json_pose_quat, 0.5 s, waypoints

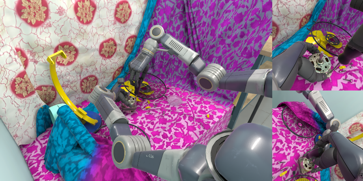R 620 -41 187, 7 12 -99, -15 98 11, 22, tips 15 29 124, 23 65 125, 6 66 125, -11 43 56, -22 42 51. L 675 -16 60, -28 -58 -76, -91 42 0, 68, tips 15 -6 125, 24 -88 126, 7 -89 126, -11 -43 56, -22 -42 51. Camera 73 441 675, 61 -52 -59, -66 -75 -2
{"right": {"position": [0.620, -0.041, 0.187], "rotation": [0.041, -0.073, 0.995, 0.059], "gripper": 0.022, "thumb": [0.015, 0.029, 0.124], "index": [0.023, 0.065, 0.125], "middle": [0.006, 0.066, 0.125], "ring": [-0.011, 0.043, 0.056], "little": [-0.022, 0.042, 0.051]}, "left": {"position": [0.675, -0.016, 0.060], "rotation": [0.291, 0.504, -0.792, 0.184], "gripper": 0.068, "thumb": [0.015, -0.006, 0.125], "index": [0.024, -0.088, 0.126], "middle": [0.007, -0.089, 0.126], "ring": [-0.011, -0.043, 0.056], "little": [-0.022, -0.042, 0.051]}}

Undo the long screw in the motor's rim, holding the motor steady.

{"right": {"position": [0.621, -0.042, 0.186], "rotation": [0.041, -0.072, 0.995, 0.058], "gripper": 0.030, "thumb": [0.015, 0.024, 0.124], "index": [0.024, 0.070, 0.125], "middle": [0.006, 0.071, 0.125], "ring": [-0.010, 0.042, 0.056], "little": [-0.021, 0.041, 0.051]}, "left": {"position": [0.674, -0.016, 0.061], "rotation": [0.291, 0.503, -0.793, 0.184], "gripper": 0.053, "thumb": [0.017, -0.049, 0.116], "index": [0.022, -0.068, 0.125], "middle": [0.006, -0.066, 0.121], "ring": [-0.010, -0.042, 0.056], "little": [-0.021, -0.041, 0.051]}}
